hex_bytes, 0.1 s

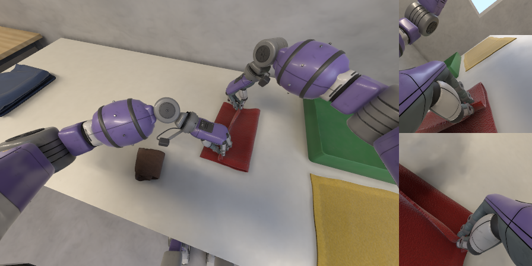R 158 433 399, 30 95 -12, -88 33 36, 0, tips 16 38 124, 21 51 126, 4 52 125, -12 47 122. L 75 433 199, 39 91 -10, -88 40 24, 0, tips 16 -38 124, 22 -51 126, 5 -48 125, -12 -47 122. Base. Head 5 58. Camera 482, 0 85 53, 100 0 0

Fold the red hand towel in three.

80381D82480E8017FEFFF8008008008008008008008008008008008007FF82481C8128057FDFFF800800800800800800800800800800800800800800800800800
